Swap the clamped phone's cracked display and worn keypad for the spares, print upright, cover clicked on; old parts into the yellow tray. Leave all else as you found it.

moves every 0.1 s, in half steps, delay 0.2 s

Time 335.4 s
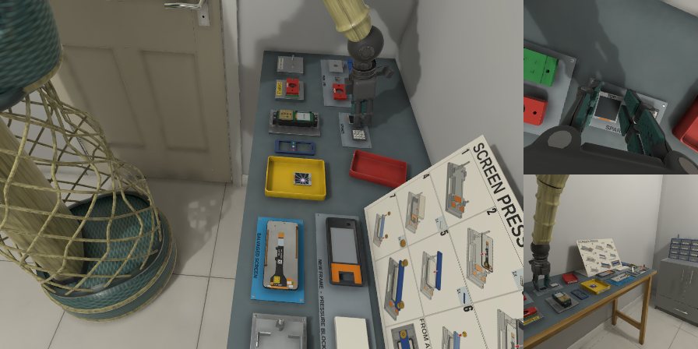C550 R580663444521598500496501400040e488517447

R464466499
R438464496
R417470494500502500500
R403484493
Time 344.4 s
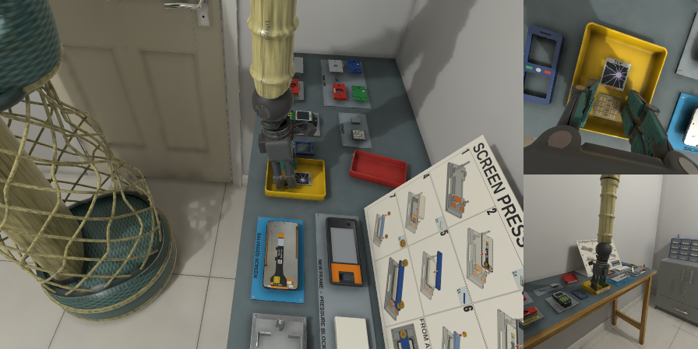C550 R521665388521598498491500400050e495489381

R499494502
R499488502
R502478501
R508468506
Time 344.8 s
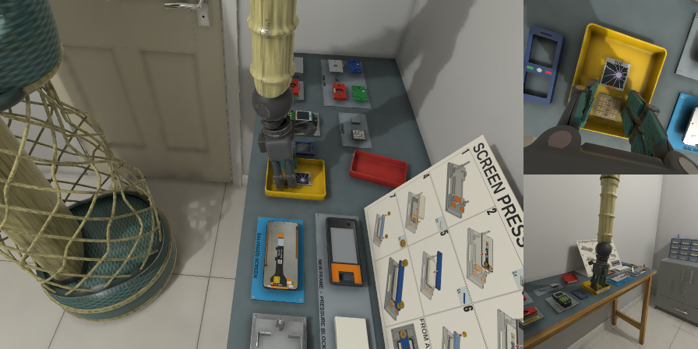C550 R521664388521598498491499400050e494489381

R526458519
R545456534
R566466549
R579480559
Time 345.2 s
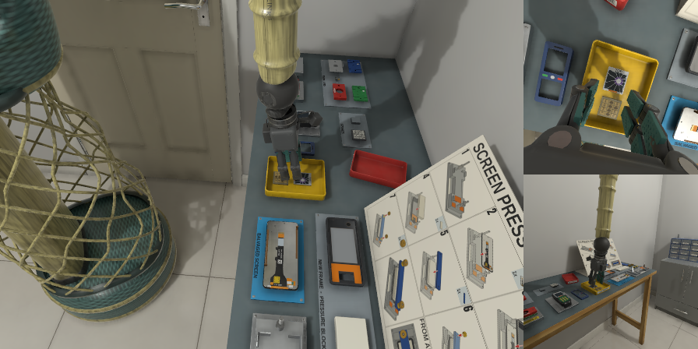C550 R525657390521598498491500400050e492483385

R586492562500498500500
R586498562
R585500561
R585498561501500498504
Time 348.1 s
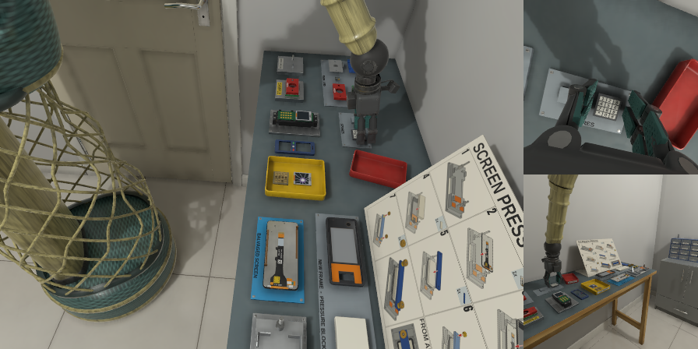C550 R579664427521598498493499400054e491514438

R499500502
hold
R499500502500500500495
hold
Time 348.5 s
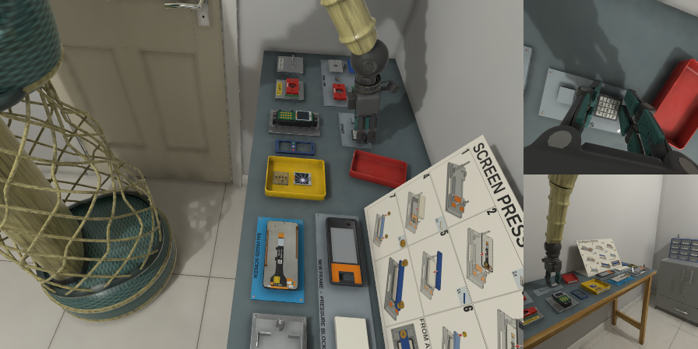C550 R579664427521598498493499400040e491514438

hold
R500494500
R500486500
R496476502
R487468503
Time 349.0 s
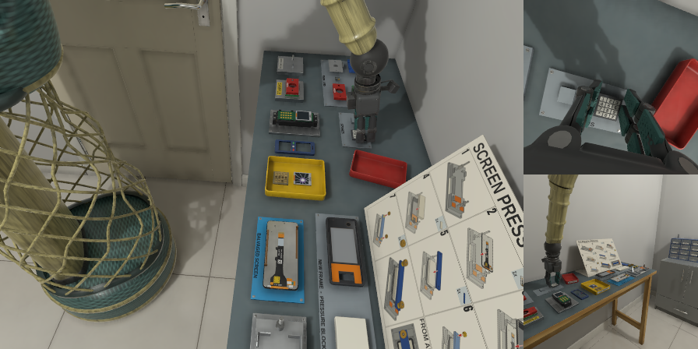C550 R579663427521598498493499400040e491513438

R464462512
R435462520
R413472525
R402484529
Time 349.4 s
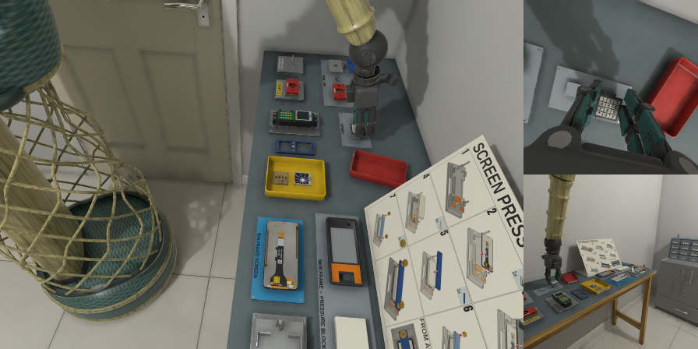C550 R575657428521598498493500400040e489506438

R399496529
R399500529
R399502529
R402500529
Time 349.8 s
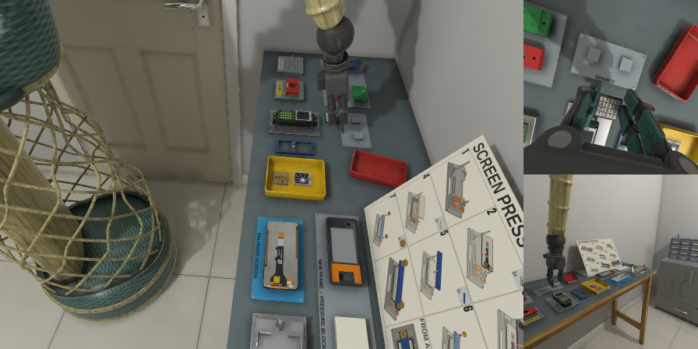C550 R555653434522598498493499400040e482493441

R415502526499500502500
R432506520
R452508515
R467508509
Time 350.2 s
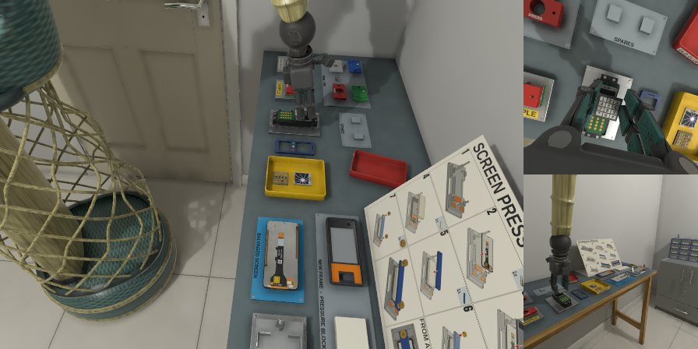C550 R535653440522598498493499400040e477486444

R481508505
R490508502
R496508502
R499506502
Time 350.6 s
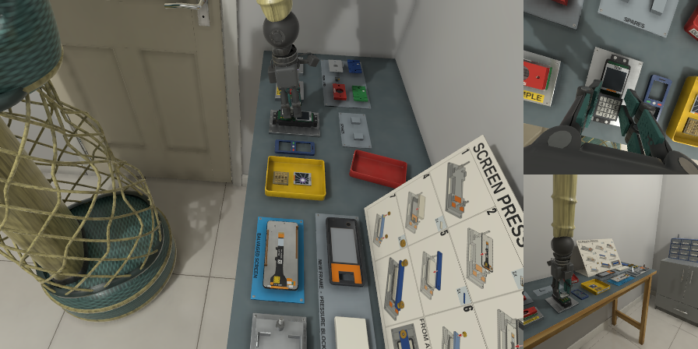C550 R527655442521598497493499400040e476485445

R500504500
R500502500
hold
hold
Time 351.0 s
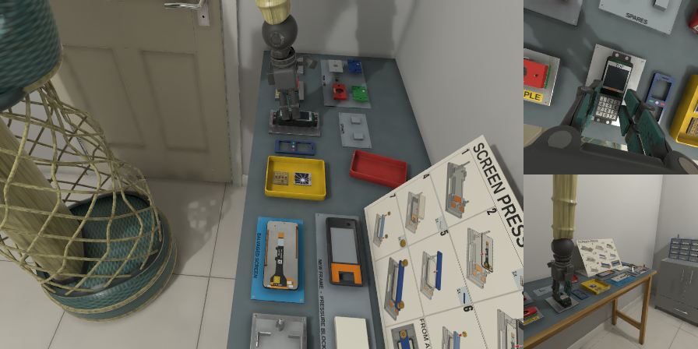C550 R526657443521598497493499400040e477486445

R500502500
R500504500500502500500
R498504499
R498506499
R499506502
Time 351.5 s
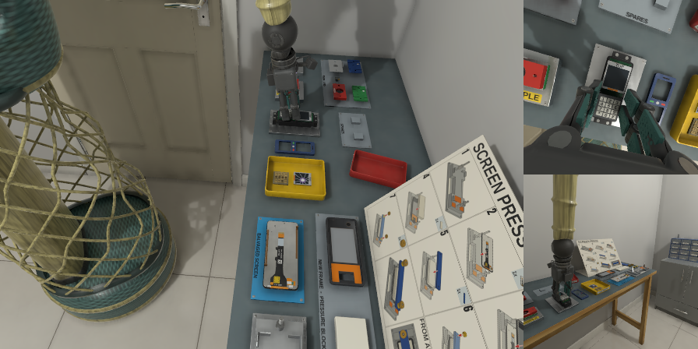C550 R526657443521598497492499400040e477487445

R499504502500500500512
hold
hold
hold
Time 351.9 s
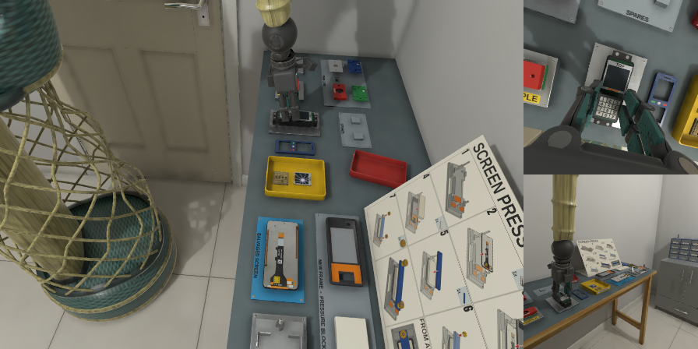C550 R526658443521598497492499400044e478487445

hold
hold
R500494500
R501486498
R501482493
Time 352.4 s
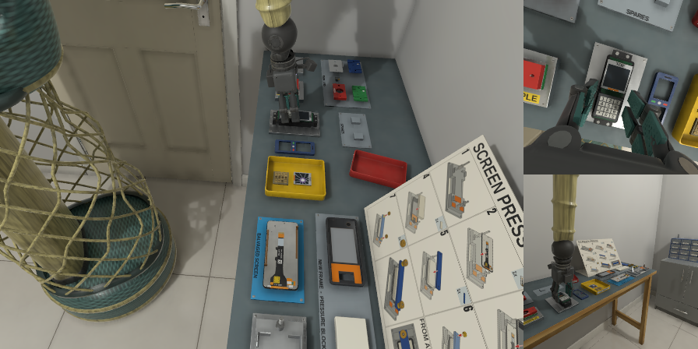C550 R526658443521598497492499400052e478487445

R501480483500500503500
R503482458501500508500
R506486433501500514500
R509498412503498518500
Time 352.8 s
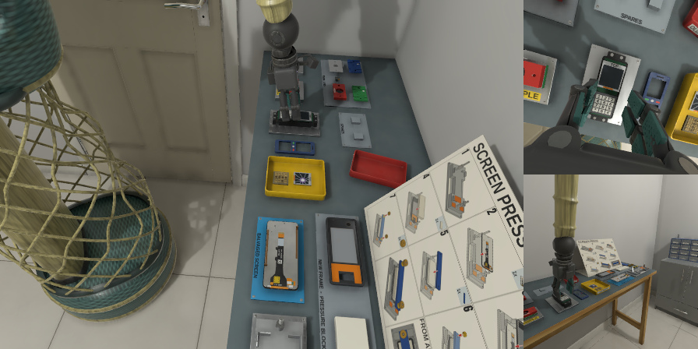C550 R527655440519598497492499400052e477485443

R510508408504498521503
R508522424502500520500
R505534450501500514500e529536474
R502534476499500507500e520534491
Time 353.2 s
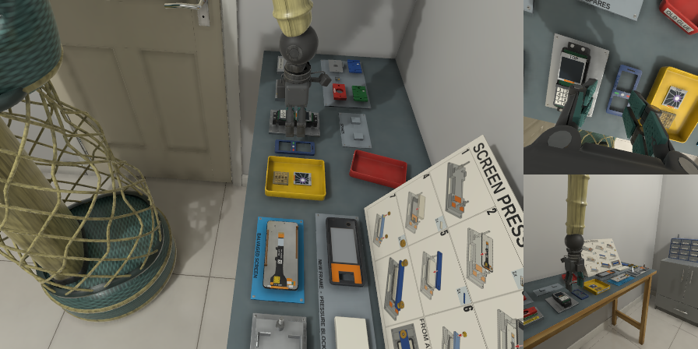C550 R528655421506600500493500400055e483484429

R499526494500500503500e513526500
R500518500e508516499
R498512499e506512499
R498508499e503506500
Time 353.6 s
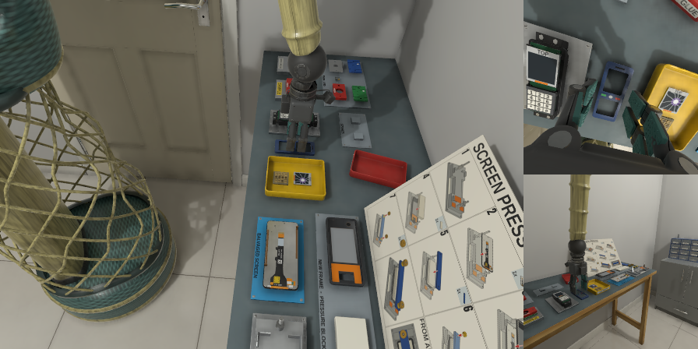C550 R529662417500600501493501400055e488490425

R499504502e503504497
Re501502498
hold
R500500500
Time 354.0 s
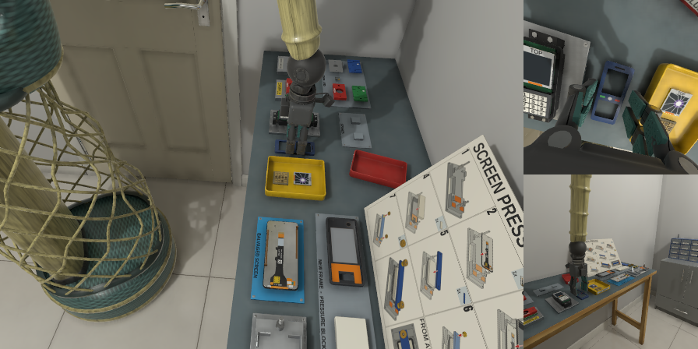C550 R529663416500600501493501400055e489492425

hold
hold
hold
R500506500499500502500
R502512501
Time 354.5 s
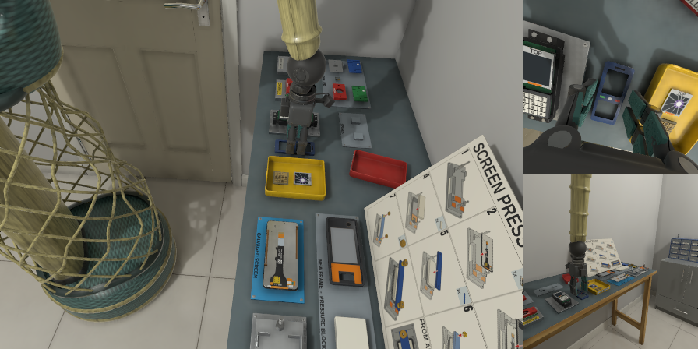C550 R529664416500600501493501400055e489492425

R502516501
R502512501
R498508499
hold
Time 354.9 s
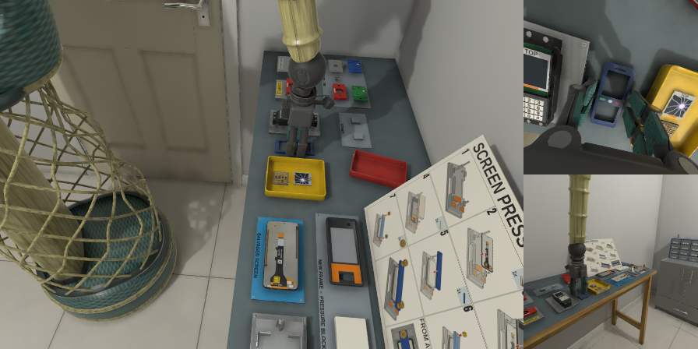C550 R529666417500600500493500400055e490495426

R499500502
R499500502500500500485
hold
hold
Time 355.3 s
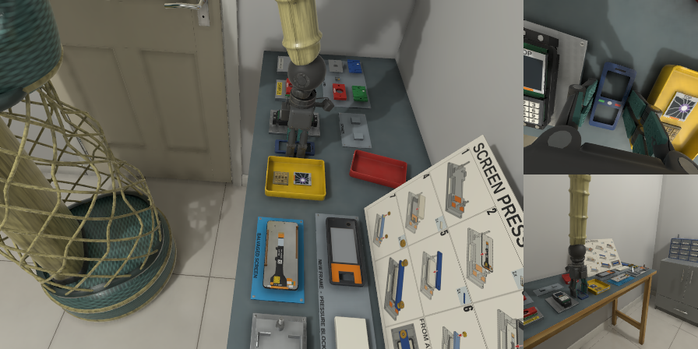C550 R529667416500600500493500400055e490496426

hold
hold
hold
R500480500500500500490
R500460503
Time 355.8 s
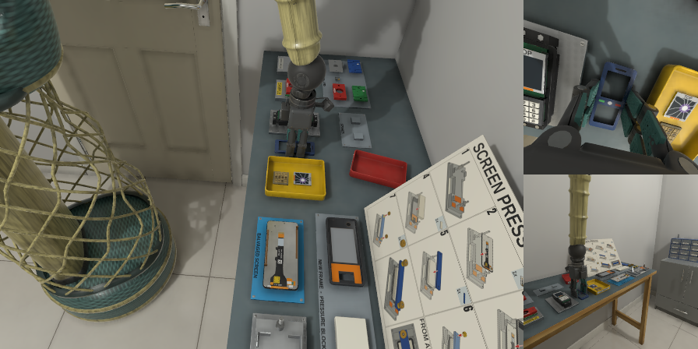C550 R529667416500600500493500400047e490496426

R500444510
R501440521
R501450540
R503466559
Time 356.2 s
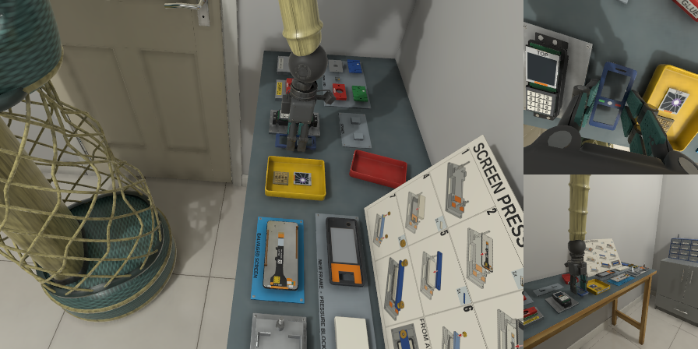C550 R529660417500600500493500400047e487490427

R505484576
R504496583
R502506574
R502512555
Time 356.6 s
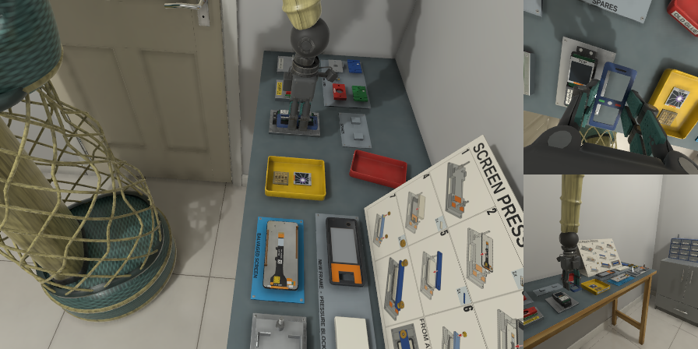C550 R530652429500600500493500400047e480485438

R502516532
R502518517
R499514507
R500510503
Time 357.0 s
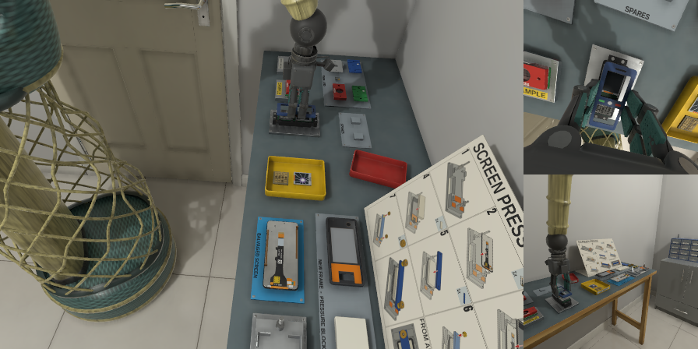C550 R531654441500600500493500400047e477489447

R500506500
R500504500
R499504502
hold
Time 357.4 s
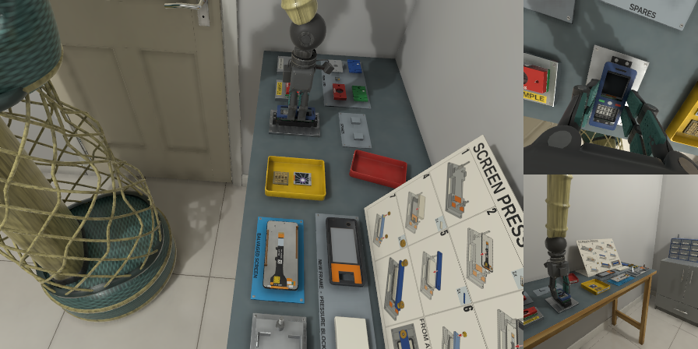C550 R531657442500600500493500400047e478491447

hold
hold
R498502499
hold
R500506500
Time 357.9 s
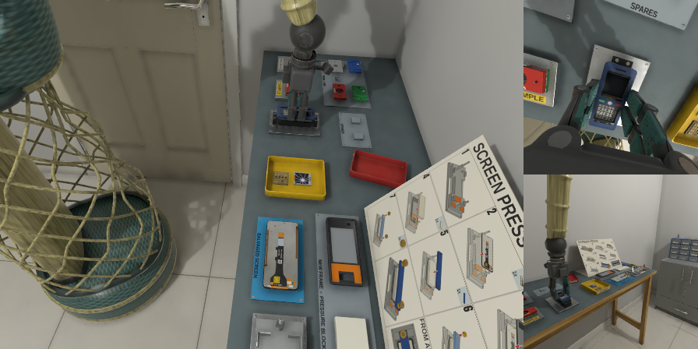C550 R531657443500600500493500400047e478491447

R500508500
R500508500
R500506500
hold
